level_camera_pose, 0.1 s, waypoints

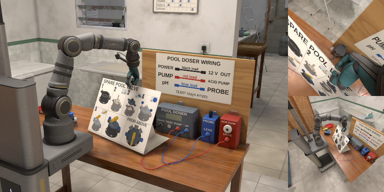R -75 460 1549, -35 86 -37, 55 50 66, 0, tips 15 31 90, 16 43 91, 5 38 53. Base. Camera 725, 0 31 95, 100 0 0
R481615637465586463555550566000t500500500i500500500m500500500 B500500500

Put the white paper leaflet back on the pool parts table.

R484617641464586464556550566000t502516489i503485488m500500501
